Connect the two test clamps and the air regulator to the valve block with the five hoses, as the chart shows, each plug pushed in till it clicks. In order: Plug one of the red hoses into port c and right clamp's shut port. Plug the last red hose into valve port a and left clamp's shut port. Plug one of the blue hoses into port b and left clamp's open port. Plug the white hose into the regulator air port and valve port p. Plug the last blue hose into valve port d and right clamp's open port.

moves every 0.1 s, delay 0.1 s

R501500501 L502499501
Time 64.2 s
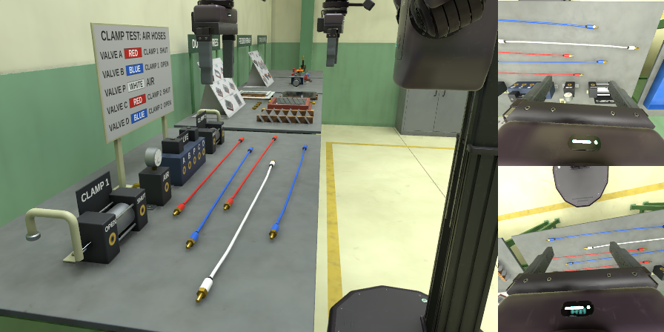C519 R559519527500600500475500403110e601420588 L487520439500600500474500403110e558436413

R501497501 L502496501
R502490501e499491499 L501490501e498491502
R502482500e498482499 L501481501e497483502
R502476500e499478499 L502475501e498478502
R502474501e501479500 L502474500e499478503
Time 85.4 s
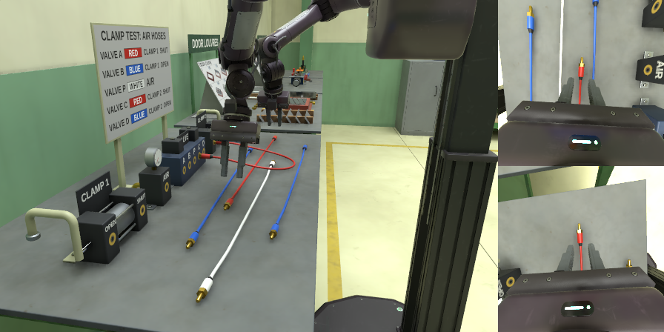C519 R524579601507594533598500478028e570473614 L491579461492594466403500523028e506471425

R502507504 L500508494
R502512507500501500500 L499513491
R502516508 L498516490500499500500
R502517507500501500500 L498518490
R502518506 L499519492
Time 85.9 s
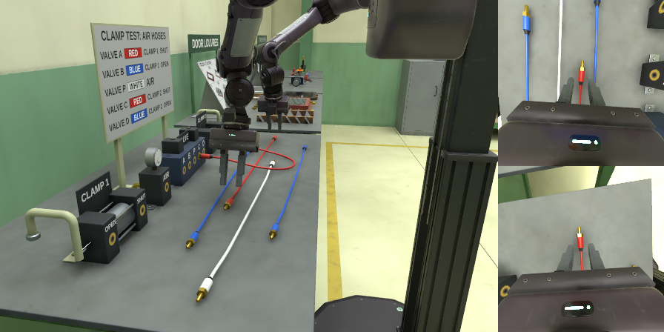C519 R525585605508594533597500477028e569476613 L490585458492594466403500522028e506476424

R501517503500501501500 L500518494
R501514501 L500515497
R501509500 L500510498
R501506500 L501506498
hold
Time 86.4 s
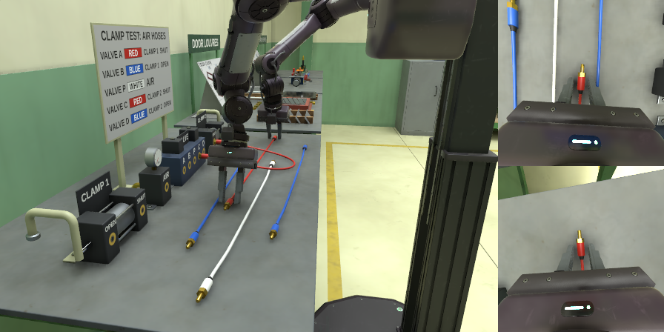C519 R525593607508594533597500476028e568479612 L489593456492594466403500522028e507480425

L501500499
R501499498
R501499498500500500472 L501500499501500500472
hold
L501500499500500500500
hold
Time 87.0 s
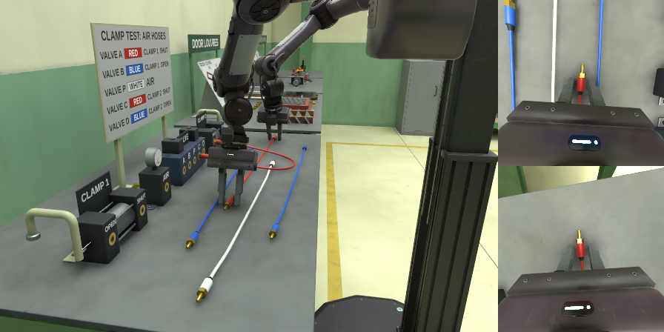C519 R525594607508594533597500476028e568479612 L489594456492594467403500522027e507480425

hold
hold
hold
hold
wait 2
R500490499500499500500 L500491499500501500500e498491501
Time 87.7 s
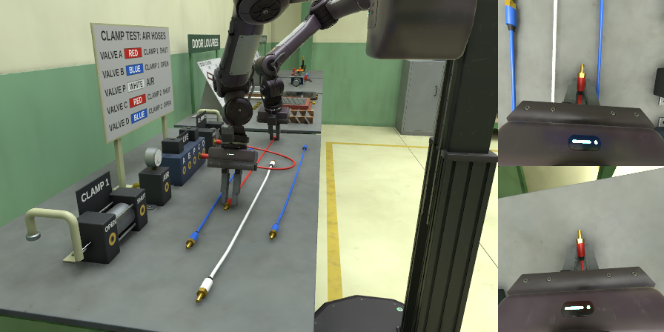C519 R525594607508594533597500476014e568479612 L489594456492594466403500522014e507480425

R499480497500496501500 L500480499501504500500
R494466492500490502500 L497466498501509502500
R489455485500483503500 L494456495502515502500
R484454476499479503500e506481505 L491455493503520502500
R480459467498476504500e501483502 L489460492504523502500
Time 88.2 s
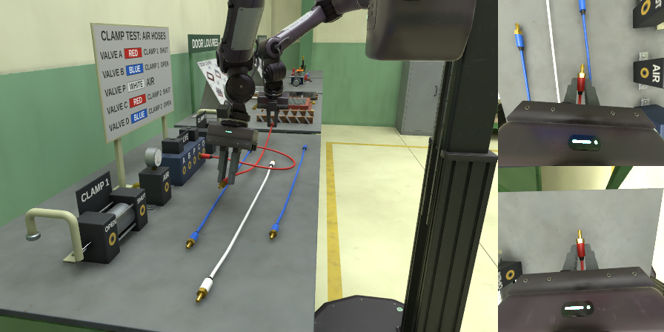C519 R520575600496595532600504500014e574472616 L487575454482595472410496544014e508466415

R477466461497474503500 L488467490504524502500
R475473455497474503500 L488473489504523502500
R476479449497476503500 L489478488504523502500e520492460
R477483446497477503500 L490483486504522501500e524500457
R478487443496479503500 L490488485504520501500
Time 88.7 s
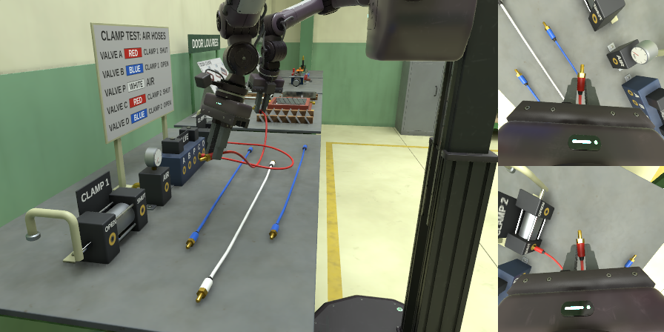C519 R507561575477595520588511546014e567467613 L480561448471595490438489578014e518458393

R479491442496480502500e468497482 L491492485504518501500e523504468
R480496443497481502500e465498479 L492496485503517500500e524509470
R480498442497482502500 L492498485503517500500
R482501442497483501500 L493501484503516501500
R483503442497484502500 L493502485503516501500
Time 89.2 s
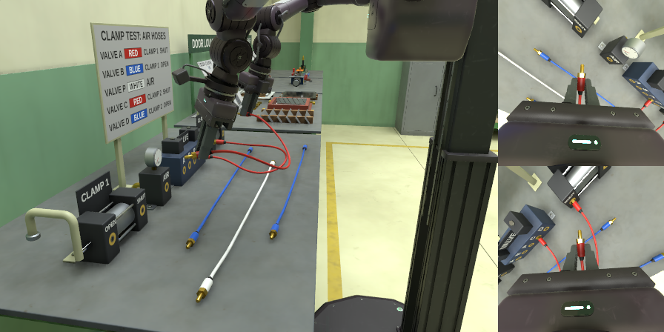C519 R495559542470595505566517573014e549468600 L475559440469595506467483593014e532461378

R484504443498484502500 L494504485503516501500e517511485
R484506443498484502500e471505465 L495506485502515501500e513511489
R483509443498485502500e473507464 L495510485502514501500
R483512445497485502500e478511462 L493512486503514501500
R482516447497485503500e481512462 L491516487502514502500
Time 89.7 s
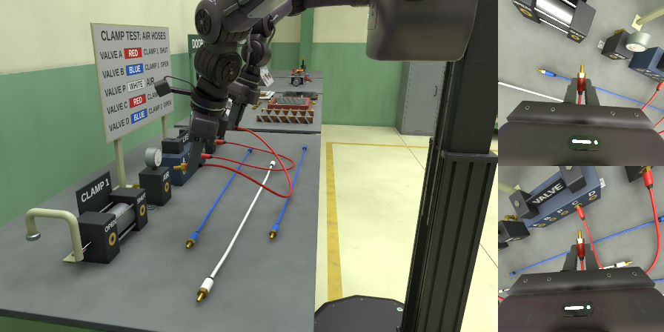C519 R486564509468594492540521589014e534472580 L471564431472594520494478597014e540465371

R480521451498486504500 L489521488502513502500
R478527460499488504500 L487527491502511503500
R478531469499490504500e495511481 L484530495502509504500e486515510
R480530482499493504500e496518474 L484530498502506503500
R483526493500497503500 L486526501501504503500
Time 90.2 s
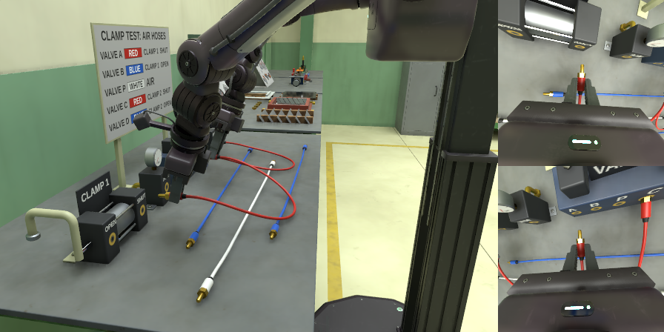C519 R474579488464592483519525595014e528481561 L463580426472592529515474595014e535471375

R489519500500499503500 L491517502500502503500
R494511503 L495509502
R499504502 L499503501
L501500501
R501499501
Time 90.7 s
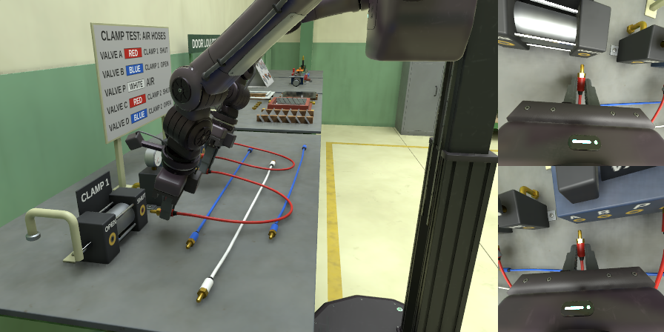C519 R470585488462591482517526595014e528484558 L459586426470591530517475595014e532474378

hold
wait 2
R502499502 L501498502
R502500503
L502498502
hold
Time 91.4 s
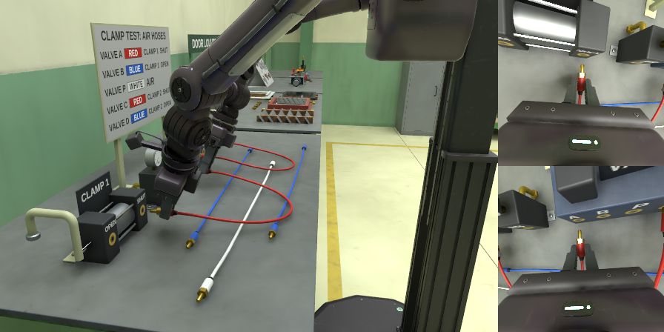C519 R471586488462591482517526595014e528485559 L459586427470591530517475595014e531474378

hold
L501499500
R499499501500499500500 L499499500
R496499501 L497499501500501501500
R495499501500499501500 L495499502
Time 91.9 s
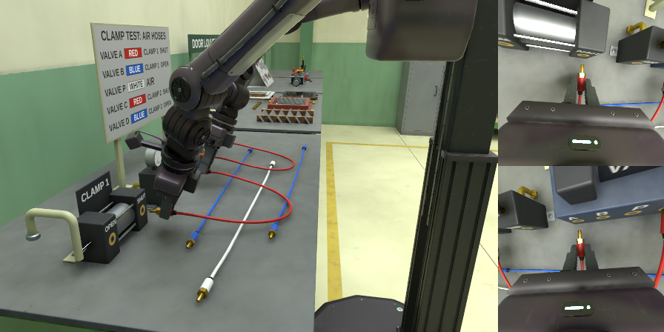C519 R469586488463591482517526595014e528485558 L458586427470591530518475595014e531474378

R496499502 L495499501
R496499502 L496499501
R496499502 L496499502
R496499502 L496499502
R496499502 L496499501
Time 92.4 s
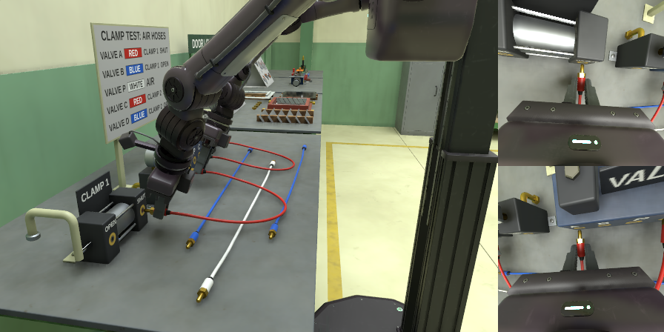C519 R466586489462591482516526595014e528485557 L455586427470591530518475595014e529474380

R496499502 L496499502
R496499502 L496498502
R495499502 L495499502
R494499502 L494499502
R492499502 L492499502
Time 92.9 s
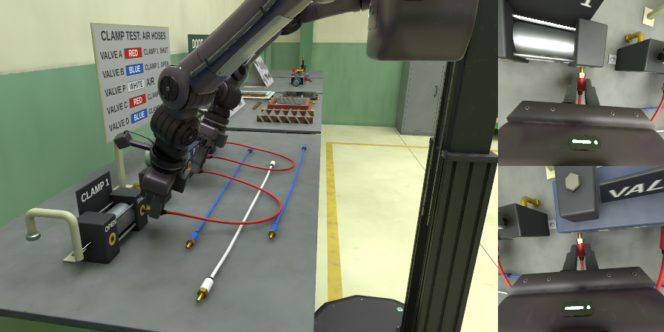C519 R465586489463591482516526595014e528485556 L453586428470591530518475595014e527475382

R491499502 L491499502
R492499502 L491499502
R490499503 L491499503
R488499503 L489499503
R487499503 L487499503
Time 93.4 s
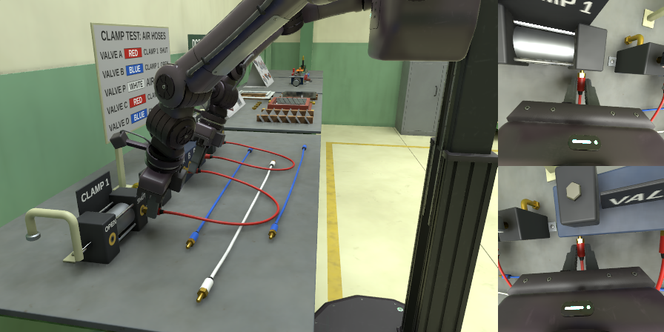C519 R463586490464591482516525595014e528485554 L452586428471591530518475595014e526475384

R485499503 L485499504501499502500
R483499504 L483499504
R483499504 L484499504
R498500501500500501500 L498500501500500501500
hold
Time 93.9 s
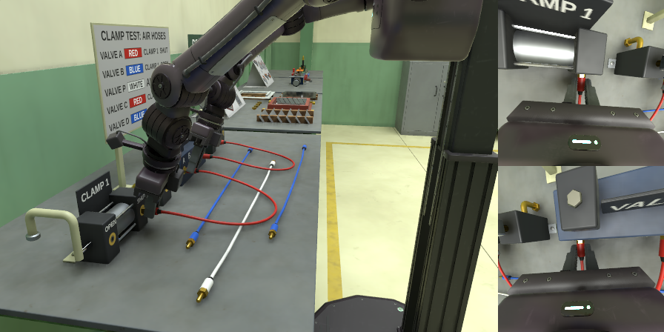C519 R462586490464592482516525595014e528486553 L451586428472591530518474595014e525476384

hold
hold
hold
hold
R502499501499501503500 L502499501500499503500
R507499500 L507499500
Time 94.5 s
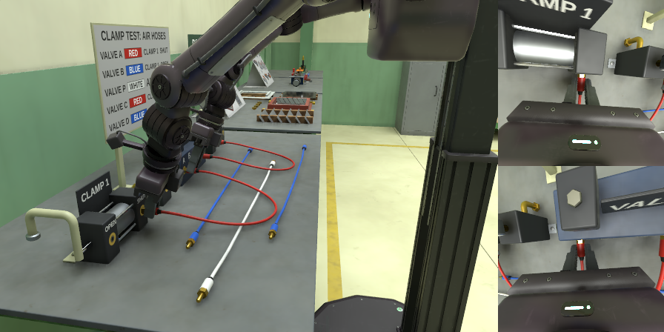C519 R462586490464591482516525595014e528485555 L451586428471591530518474595014e526476383

R508498500500500501500 L508498500
hold
hold
R504498501500500500514 L504498501500501499514
R502498501 L502498501
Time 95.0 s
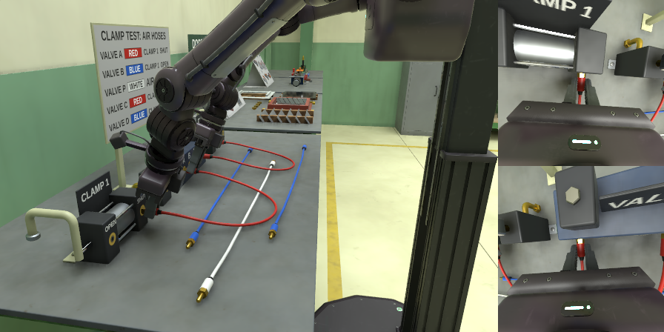C519 R462586490461590482516526595014e528485557 L451586428469590530518474595014e527475381

R501498501 L501498501
R502497501 L502497501500500500500
R505491504500501500500 L504491499500499500500
R509485509501504500500 L507484497499496500500
R517480521502512499500 L512480495498488500500
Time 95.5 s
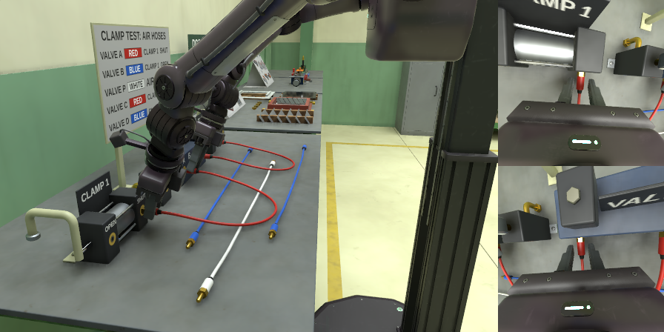C519 R463583491461590482517526595028e528483559 L452583428469590530516474595028e529474380

R525479533503520498500 L517479494497480500500
R527484540504525498500 L518483494496475500500
R526489542504527498500e504497514 L517489495495474500500
R524494543504527497500e504500511 L514494495495474499500
R522497544504527497500e504502509 L513497495496473498500
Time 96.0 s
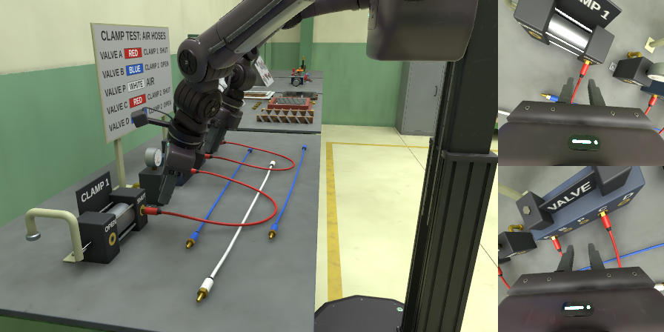C519 R476574510461592504555520581028e531480571 L460575424461592509476481595028e534471375

R522500543504527496500e504504509 L513498496496473498500
R522500543503527496500e502497506 L513499497496474498500
R523500544503528496500e500487506 L512499497496474497500
R522501544503527496500e498481502 L512500496496473497500
R522503543502527495500e499479504 L513502496497473496500
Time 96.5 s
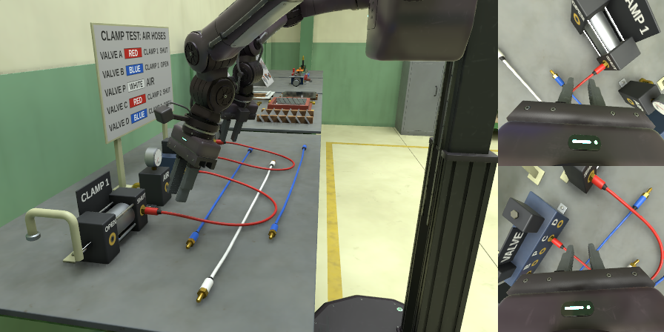C519 R487574534476593526589511544028e532476576 L466574422468593483431489572028e527473382

R521503542501527495500e500480504 L513503497498473496500
R521504540501526495500e502488506 L513504497498474496500
R521505537500524496500e506498512 L513504497498476496500
R518505531500520497500e507503513 L512504498498480497500e488504517
R515505524500515497500 L509504500499484498500e489500516
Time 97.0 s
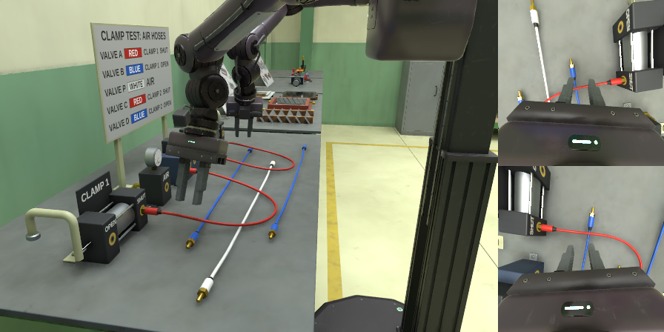C519 R497577556498594534600503497028e535470582 L473577420487594468405497532028e520476391

R511504516500510498500 L506503499500489498500e492498512
R506502509500506499500 L505502499500494499500e495500508
R503500504500503499500 Le496500506
R502500501
L501499500500500500500
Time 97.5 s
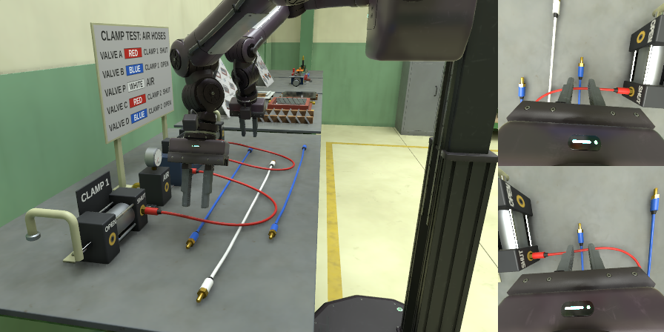C519 R501579562506594534598500482028e536471584 L475579420494594466402499517028e518475393

hold
L501499501
hold
hold
R501499499
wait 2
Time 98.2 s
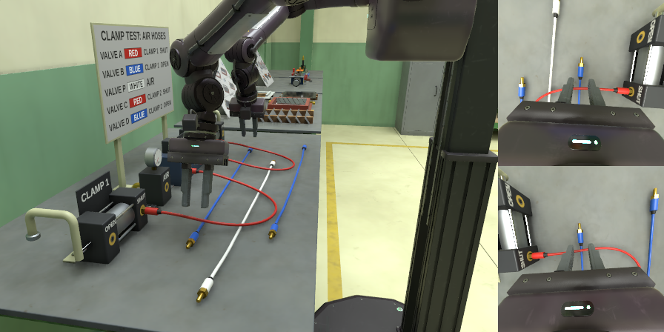C519 R501579561506594534598500482028e536472584 L475579420494594466402500517028e518475393

hold
R502503503 L501503498
R502508506 L500507495
R503513509500501500500 L500512492
R502516510 L500516491
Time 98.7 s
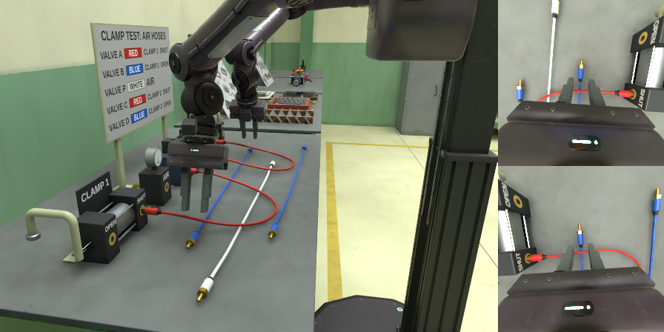C519 R501582564506594534598500482028e536473584 L475582418494594466402500517028e518477393

R502518510 L500518492
R502519508 L500518493
R502517506 L500517495
R502515503 L501515498
R502510501 L501510499
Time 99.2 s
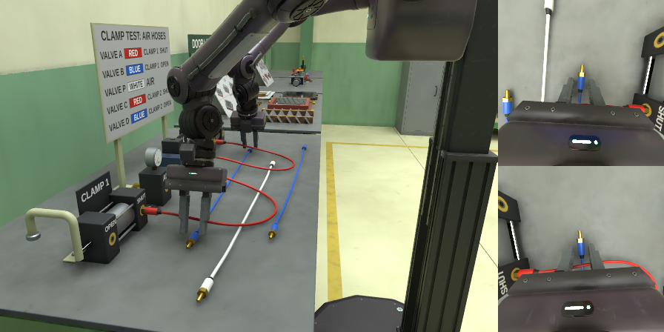C519 R501592567507594534598500482028e537479584 L474592414494594466402500517028e518481394

R501506501 L501505500
L501501500
R501500500
hold
R501500500500500500472 L501499501500499500472
hold
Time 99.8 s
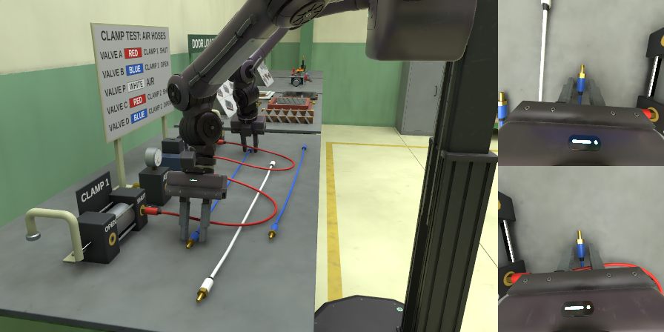C519 R501594567506594534598500482028e537480583 L474594414494594466401500517028e518482395

hold
hold
hold
hold
hold
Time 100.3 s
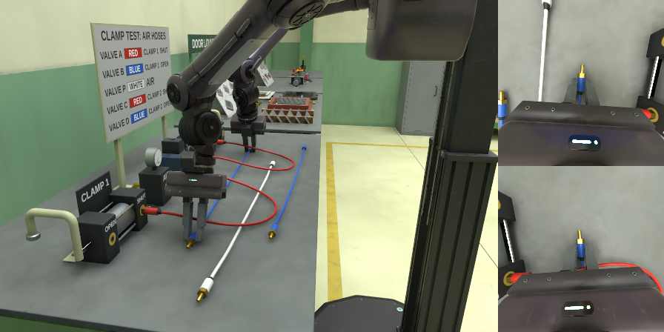C519 R501594567507594534598500482014e537480583 L474594414494594466401500517014e518482395

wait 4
L501500500
hold
hold
R501490500500499501500 L501491499500502500500
R500479499500496501500 L501479499500505501500e501487494
R498464496499489502500 L499463499501511502500
R496453491499482503500e505466513 L498452498502517502500
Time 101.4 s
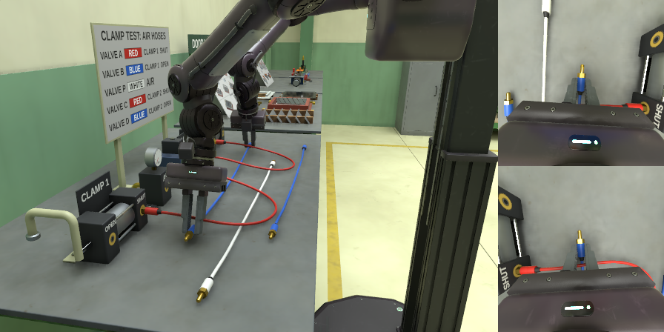C519 R500585566502594533600501490014e538474587 L474585414490594468403498526014e520476390

R494452485498478504500 L496452496503522503500
R492458479498475504500 L495458494504526503500
R490466474497473504500 L494466493505527502500
R489472469496473503500 L493472493505527501500
R488479464496473503500 L493479492505527501500
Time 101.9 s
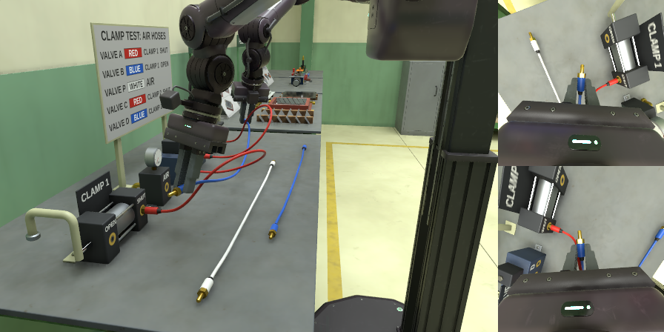C519 R496564553481595524592509537014e541460591 L471564410474595485427491567014e537467373

R488485459496473503500e496490493 L493484491505527502500
R488491453495473503500e492494488 L493490489505527502500
R487496449495473503500e489498484 L495495486505527501500
R487502446496474503500 L495502485504527501500
R487509444496474503500 L494508485504527501500
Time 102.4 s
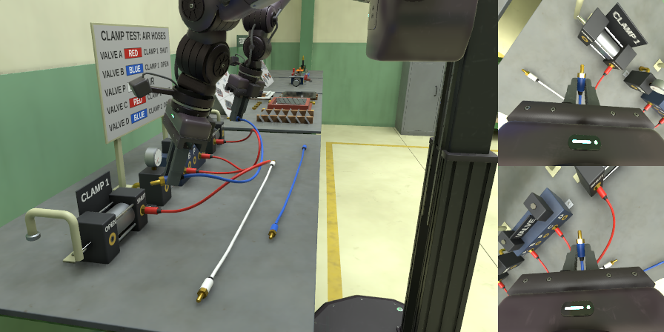C519 R489560526469595503561518577014e536457584 L467560403470595509470482594014e550467366

R485517445496474503500 L493517485504527502500
R483525449496475504500 L491524487504525503500
R481533459497479505500e486522471 L487532491503520503500e477504512
R479538472498485505500 L483537495502515504500e469507517
R480536486499491504500 L483535499502510504500
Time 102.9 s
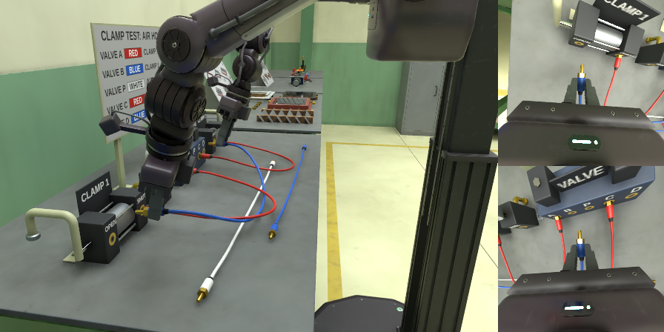C519 R478575500465592484522525594014e529468568 L459575397473592527512475596014e542470370

R484530496499496504500 L486529501501505504500
R490520501499498503500 L491519502
R495512503500500502500 L496510503500500502500
R498505503 L499503502
hold
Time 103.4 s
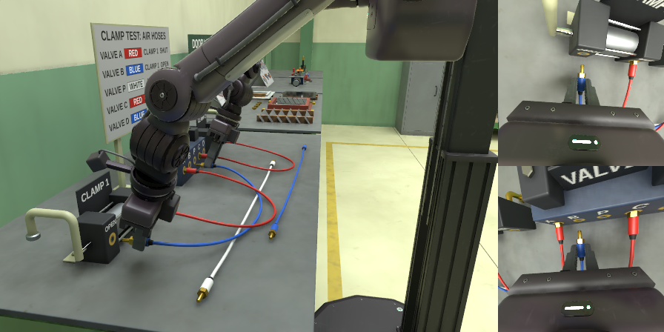C519 R472586499462591482517526595014e528475564 L454586397470591530517474595014e536475374

R501499501500500500500
hold
L501499501
R499499502 L499499502
R496499502 L497499502
R496500502500499501500 L496498502500501500500
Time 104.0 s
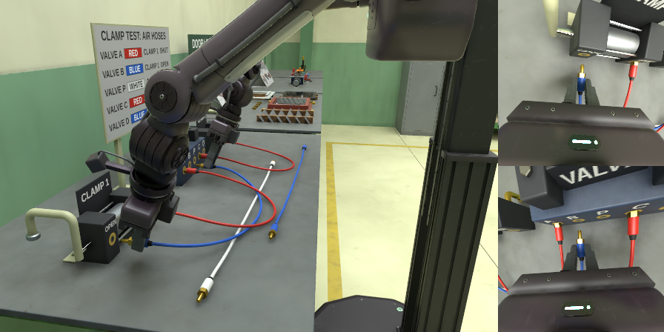C519 R472586499462591482517526595014e528476564 L453586397470591530517474595014e535475375

R496500502 L496498502
R496499502 L496498502
R496499502 L496499502
R496499502 L496499502
R496499502 L496498502
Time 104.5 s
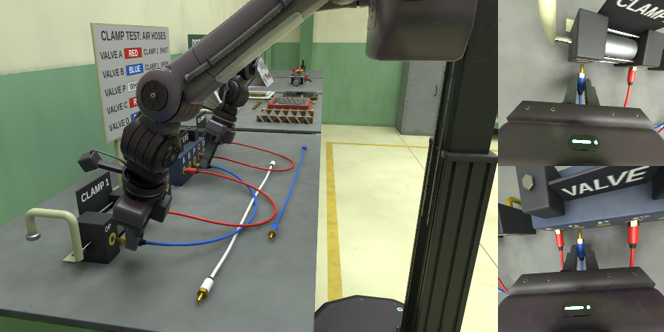C519 R469586500461590482516526595014e528476563 L450586398471591530518474595014e533476377

R496499502e500507498 L496498502
R496499502e501509500 L496498502
R496499502e501507499 L495499502
R494499502 L494499502
R492500503 L493499502
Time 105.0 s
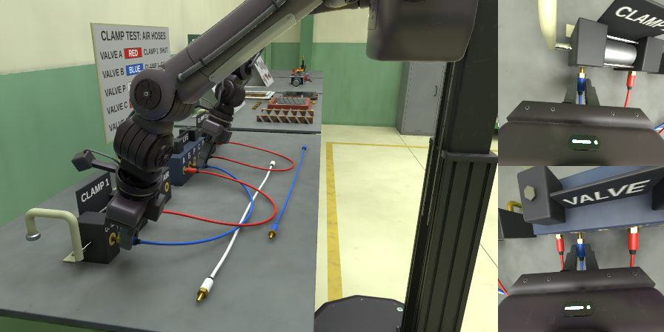C519 R467586500462591482516526595014e528478563 L448586398471591530518474595014e530476379

R491500503 L491499503
R491500503 L491499503
R491500503 L491499503
R489500503 L489499503
R487500503 L487499504
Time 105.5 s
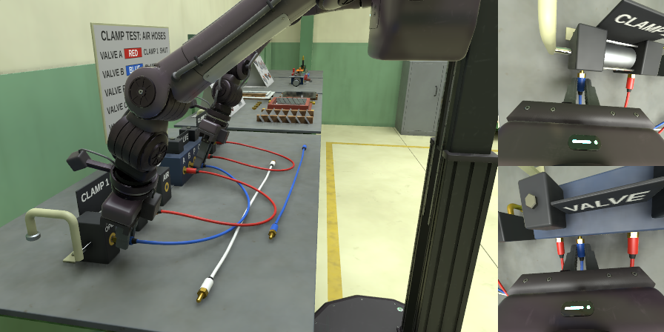C519 R465586500462591482516526595014e528479562 L447586398472591530518474595014e528477382

R485500504 L486500504
R483500504 L484500504
R484500504 L485499504
R498501501500500501500 L498500501500500501500
R498500501
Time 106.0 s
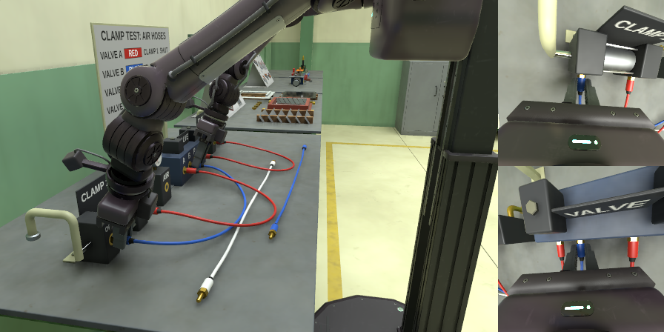C519 R464586501463591482516526595014e528479561 L445586399473591530518474595014e527478383

hold
hold
R497500502500501501500
hold
R499500502500501502500 L498499502500499502500
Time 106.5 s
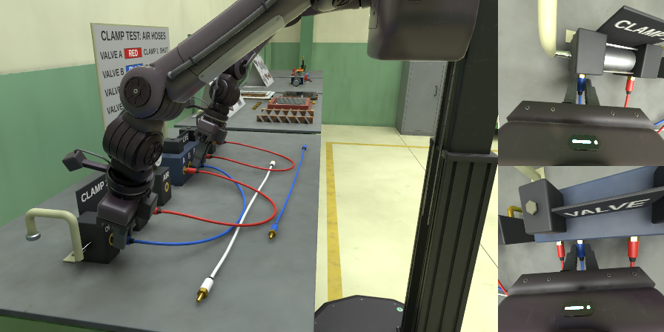C519 R464586501463591482516526595014e528479562 L445586399472591530518474595014e528477382

R504499501 L503499501
R507499500 L507499500
R508499500 L508499500
hold
hold
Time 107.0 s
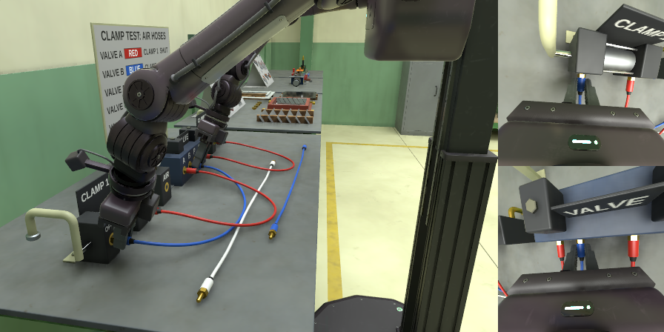C519 R464586500461590482516526595014e528479564 L445586399470591530517474595014e530476379

R505499501500500499514 L504499501500501500514
R502499502 L501499501
hold
R502498501 L502497501
R505491502501501500500 L504491499500498499500
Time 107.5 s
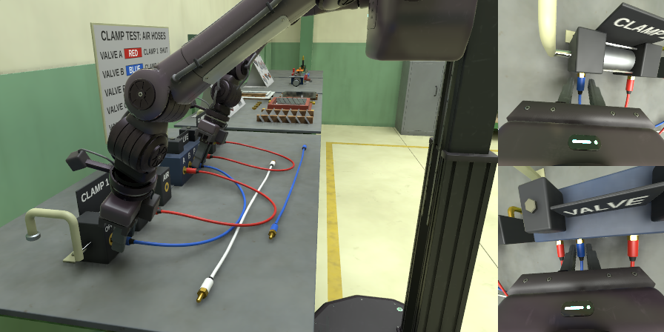C519 R464586501461590482516526595028e528479563 L446585399470591530518474595028e530477380

R510484504501504500500 L508485496499495500500
R521480507502513500500 L517480492498488500500
R532479511503521499500 L525478490497481500500
R536483512504525498500e499495499 L527482490496477500500
R534489513504527498500 L527489490495475500500
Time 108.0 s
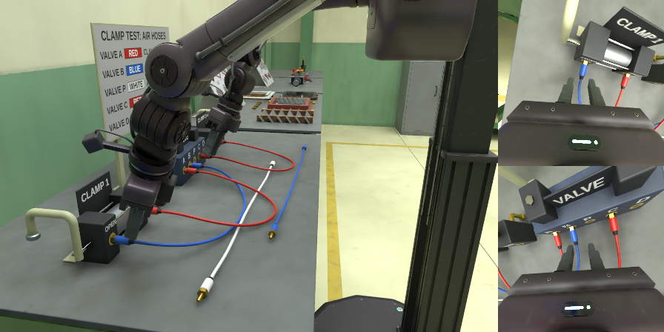C519 R476576505460591497543522588028e529474568 L455576394464592517491478597028e543471369

R531495513504528497500 L524494491495474499500
R530498514504528496500 L521496491496474499500
R530499514503527496500e497507485 L521498492496475498500
R531500513503527496500e495498482 L522499491496475498500
R531500513503528496500e493487478 L522500491496474498500
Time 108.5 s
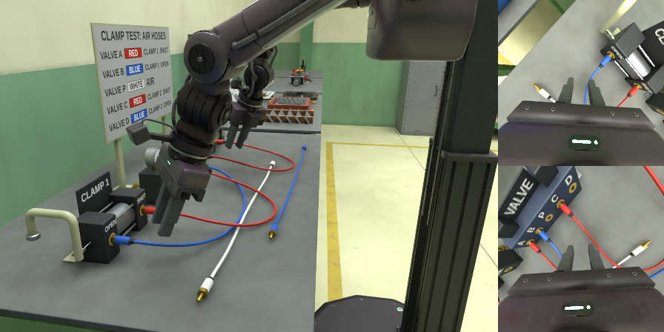C519 R493575512470593521582513555028e527476562 L467574389464593491445487583028e550470366

R530501513502528496500e494484478 L522501491497474497500e491499504
R530502513502528495500e496485483 L521501492497475496500
R530503513501527495500e497484486 L521502492497475496500
R529505512501526495500e498489489 L522505493497475496500
R527505511500524496500 L521505494498477497500
